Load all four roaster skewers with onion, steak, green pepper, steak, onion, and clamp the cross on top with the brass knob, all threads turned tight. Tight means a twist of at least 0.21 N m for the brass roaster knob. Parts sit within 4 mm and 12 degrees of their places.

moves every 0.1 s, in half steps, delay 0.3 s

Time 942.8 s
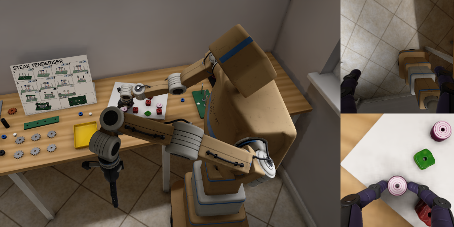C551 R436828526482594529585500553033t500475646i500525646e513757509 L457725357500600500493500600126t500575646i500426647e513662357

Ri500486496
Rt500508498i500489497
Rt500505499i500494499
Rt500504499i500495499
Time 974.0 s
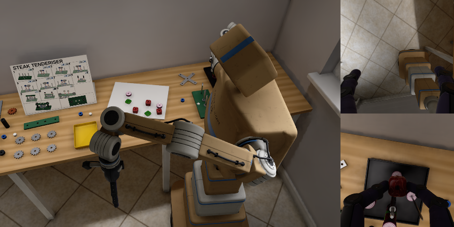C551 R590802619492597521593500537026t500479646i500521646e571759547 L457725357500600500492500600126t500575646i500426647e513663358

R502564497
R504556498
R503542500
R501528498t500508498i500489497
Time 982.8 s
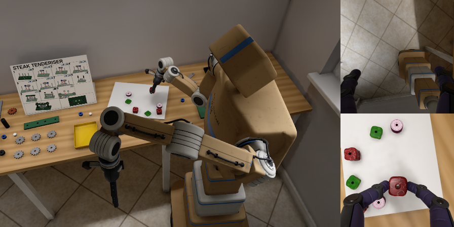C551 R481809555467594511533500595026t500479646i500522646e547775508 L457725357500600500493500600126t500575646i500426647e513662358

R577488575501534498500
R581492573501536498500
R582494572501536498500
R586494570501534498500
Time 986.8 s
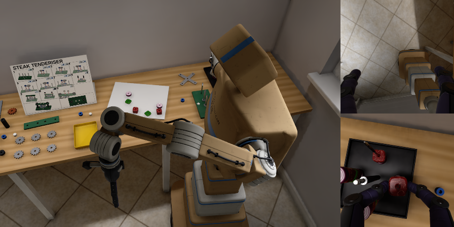C551 R609809608487594532593501537026t500479646i500522646e572763541 L457725357500600500492500600126t500575646i500426647e513663358

R501528498t500506498i500489497
R501512498t500502499i500496499
Rt500499500i500501500
Rt500497500i500503500
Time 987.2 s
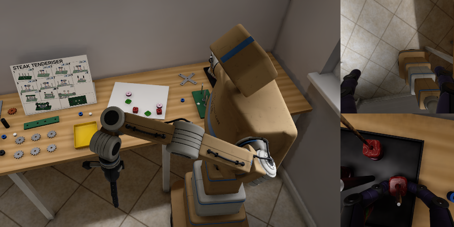C551 R609823608487594532593501537026t500479646i500522646e570763542 L458725357500600500493500600126t500575646i500426647e513663358

Rt500497500i500504500
hold
Rt500497500i500501500
hold
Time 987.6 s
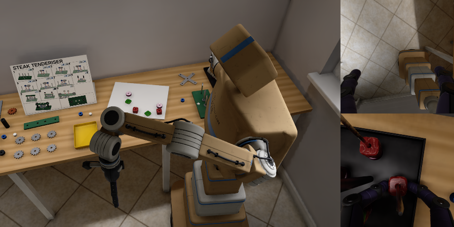C551 R609824608487594532593500537030t500477646i500524646e570763542 L457725357500600500492500600126t500575646i500426647e513663358

Rt500498500i500501500
hold
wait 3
R502498497
hold
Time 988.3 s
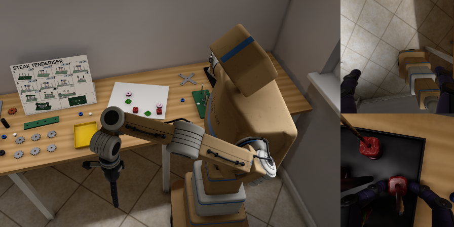C551 R609824608487594532593500537038t500473646i500527646e570763542 L457725357500600500492500600126t500575646i500426647e513663358

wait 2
R501478498t500499500
R502456497
R504434498
R503420500
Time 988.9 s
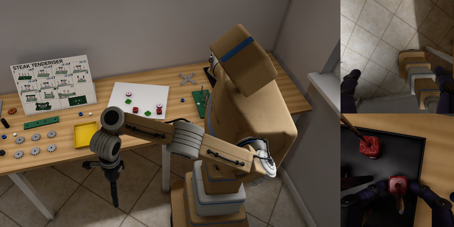C551 R609824608487594532593500537038t500473646i500527646e570763542 L457725357500600500492500600126t500575646i500426647e513663358

R503412500
R501414498
R501430498
R503448500
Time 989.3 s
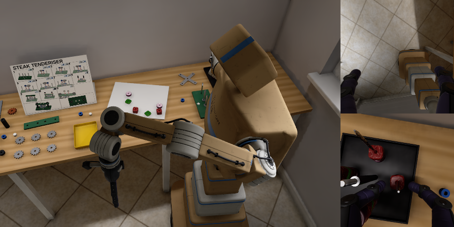C551 R609809608488594532593500536039t500472646i500527646e573764541 L457725357500600500492500600126t500575646i500426647e513663358

R503470500
hold
hold
hold
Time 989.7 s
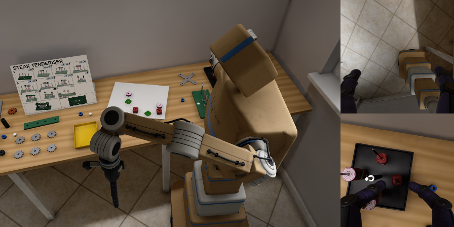C551 R609796608488594532593500536039t500472646i500527646e577763541 L458725357500600500492500600126t500575646i500426647e513663358

Rt500498501i500503501
Rt500487504i500514504
Rt500472504i500525503
Rt500463500i500537500
Rt500471497i500533497
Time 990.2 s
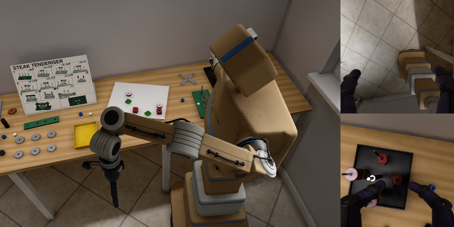C551 R609795608487594532593500537048t500467648i500532648e577762541 L457725357500600500493500600126t500575646i500426647e513663358

hold
Rt500492497
Rt500497499i500503499
Rt500498499
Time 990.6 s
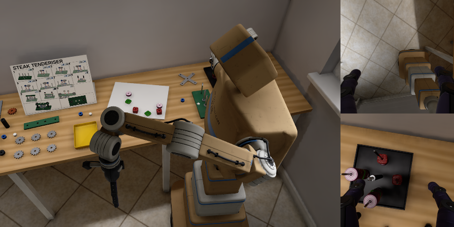C551 R609795608487594532593500537124t500430647i500571648e577762541 L457725357500600500492500600126t500575646i500426647e513663358

Rt500499500
R492498494500502500500t500511500i500489499
R472500488500506500500t500513500
R449504479500508500500t500511499i500490499
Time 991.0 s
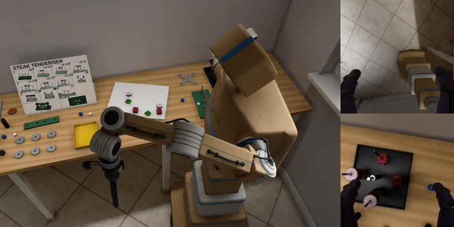C551 R609795608487594532593500537126t500426646i500573647e577762541 L458725357500600500492500600126t500575646i500426647e513663358

R429508472498510499500t500507500i500489500
R414510466497512500500t500505500i500488500
R404512462497510500500t500505500i500488500
R401512460499506502500t500506500i500488498
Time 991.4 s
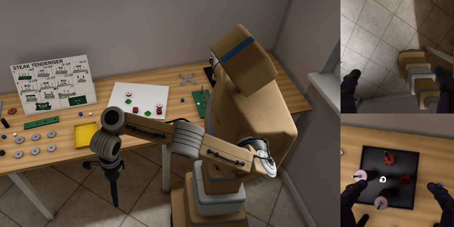C551 R600796605490594532595499532104t500439646i500561647e574766537 L458725357500600500492500600126t500575646i500426647e513663358

R402514458498502503500t500507500i500488493
R403514457496498502500t500508500i500487488
R408514457497496500500t500508499i500488487
R410516454499492502500t500508495i500489491
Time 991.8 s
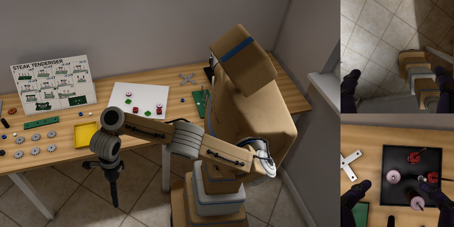C551 R577800596492595531597499526077t500448646i500542644e570774521 L457725357500600500493500600126t500575646i500426647e513663358

R408518453499488502500t500508492i500497496
R410516451496486502500t500509489i500498498
R412514451496486502500t500511488i500498499
R412512448497484500500t500510492
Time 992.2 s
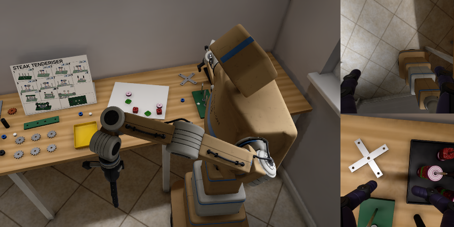C551 R556804586491595529595499531053t500459641i500529631e571776511 L457725357500600500492500600126t500575646i500426647e513662358

R411510445497482500500t500504501i500497500
R414506445499482502500t500497505i500494498
R415504443497480500500t500497501i500500501
R415504440497478500500t500501496i500502501
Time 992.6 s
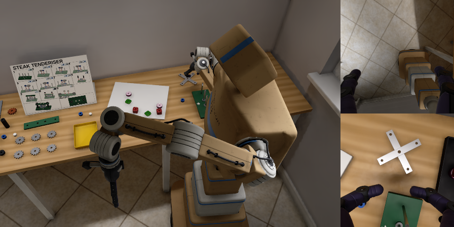C551 R536807575489596526591499541039t500471631i500527630e573776507 L457725357500600500492500600126t500575646i500426647e513662358

R418502440497478500500t500503496
R418498436497478500500
R418498436497478500500t500502499i500500499
R421498435497480500500i500500499
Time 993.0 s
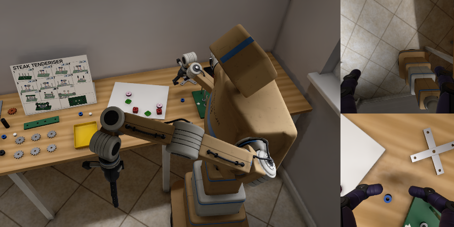C551 R517809562486596523584499554040t500470631i500527631e573776508 L457725357500600500493500600126t500575646i500426647e513662358

R420500432497482500500
R420500432497484500500t500501500
R420502432498488499500i500500501
R424506430498494499500
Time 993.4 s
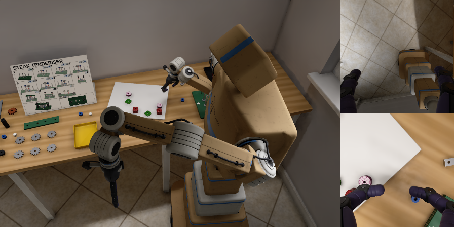C551 R499809547484597519575500566038t500472630i500527630e567776513 L457725357500600500492500600126t500575646i500426647e513662358

R427508430497500500500
R432516430497504500500
R438532435497504500500
R456542452497504500500
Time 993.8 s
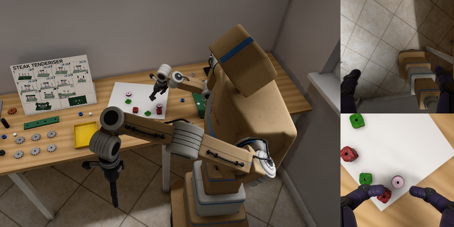C551 R482811532484597517572500569038t500472630i500527631e555775517 L457725357500600500493500600126t500575646i500426647e513662358

R477544474
R492536490500502500500
R500516497
hold
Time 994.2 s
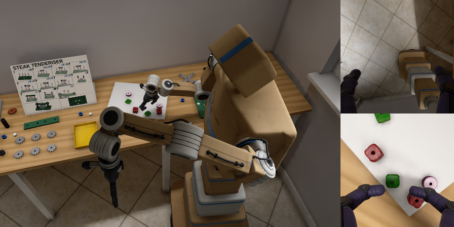C551 R471820521485597517574500567038t500472630i500527631e547774514 L457725357500600500493500600126t500575646i500426647e513662358

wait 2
R503498500
R503506500500498500500
R500518497500494500500
R500530497500492500500
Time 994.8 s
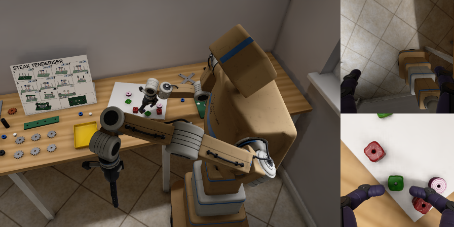C551 R471822521485597517575500567038t500472630i500527631e547774513 L457725357500600500492500600126t500575646i500426647e513662358

R501536498
R502534497
R501526498
R503514500
